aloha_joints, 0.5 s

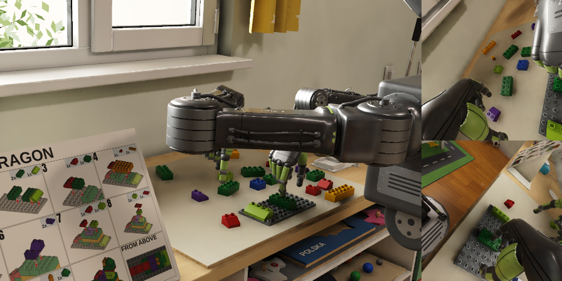R joints 71 29 -76 112 81 -73 -12, 369 -7 58, 0 -18 -98, -1 98 -18, 33, tips 15 16 124, 15 84 126, 6 43 74, -10 40 66, -21 39 59. L joints 91 52 -96 114 71 -52 29, 484 139 98, 1 2 -100, -78 63 0, 53, tips 15 -1 125, 15 -93 125, 6 -44 74, -10 -40 66, -21 -39 60. Torso joints 296. Base. Camera -398 1085 558, 67 -69 -28, -70 -71 6
[1.594, 0.914, -1.669, 1.981, 1.236, -0.913, 0.503, 0.55, 0.015, -0.001, 0.125, 0.015, -0.093, 0.125, 0.006, -0.044, 0.074, -0.010, -0.040, 0.066, -0.021, -0.039, 0.060, 1.235, 0.511, -1.332, 1.952, 1.418, -1.281, -0.204, 0.34, 0.015, 0.016, 0.124, 0.015, 0.084, 0.126, 0.006, 0.043, 0.074, -0.010, 0.040, 0.066, -0.021, 0.039, 0.059, 0.296, 0.000, 0.000, 0.000]

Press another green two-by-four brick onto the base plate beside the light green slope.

[1.577, 0.609, -1.687, 1.551, 1.121, -0.958, 0.505, 0.55, 0.015, -0.001, 0.125, 0.016, -0.094, 0.125, 0.006, -0.044, 0.074, -0.010, -0.040, 0.066, -0.022, -0.040, 0.059, 1.268, 0.571, -1.283, 1.988, 1.379, -1.285, -0.041, 0.30, 0.015, 0.017, 0.124, 0.015, 0.077, 0.125, 0.006, 0.043, 0.074, -0.010, 0.040, 0.066, -0.021, 0.039, 0.059, 0.299, 0.000, 0.000, 0.000]
